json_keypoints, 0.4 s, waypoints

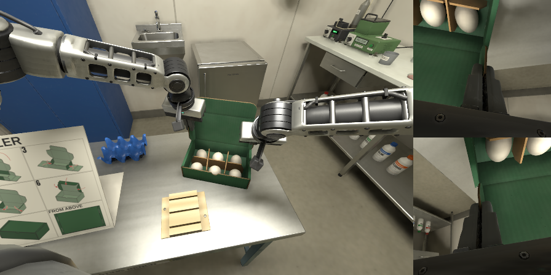R 511 -23 146, 53 8 -84, -16 99 0, 3. L 506 189 162, 29 1 -96, 0 100 1, 3. Base. Head 16 45. Camera 119 22 526, 68 19 -71, 27 -96 0
{"right": {"points": [446.7, -32.9, 247.2, 512.5, -34.1, 146.2, 508.9, -11.7, 146.1]}, "left": {"points": [472.0, 188.0, 277.0, 506.3, 200.0, 162.1, 506.2, 177.4, 161.9]}, "base": [0.0, 0.0, 0.000], "head": [0.275, 0.783]}

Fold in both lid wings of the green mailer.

{"right": {"points": [408.9, -22.9, 216.0, 494.5, -31.2, 131.4, 493.5, -6.1, 131.6]}, "left": {"points": [426.8, 176.7, 253.8, 484.1, 195.9, 149.4, 486.9, 171.5, 149.4]}, "base": [-0.1, 0.0, 0.000]}
